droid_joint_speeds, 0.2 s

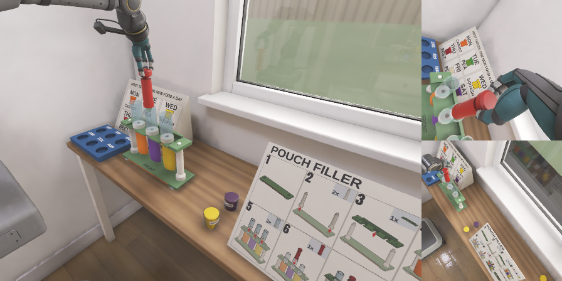R joints 53 30 64 78 -10 55 -32, 563 2 378, 1 -3 -100, 83 56 -1, 34, tips 13 15 104, 18 61 105, 3 61 105. Torso joints 548. Base. Camera 146 -572 532, 70 51 -51, 61 -79 4

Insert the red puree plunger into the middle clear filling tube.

[0.02, 0.01, -0.01, 0.11, 0.00, -0.11, -0.02, 0.77, 0.000, 0.000, 0.000, 0.000, 0.000, 0.000, 0.000, 0.000, 0.000, 0.000, 0.000, 0.000, 0.00]
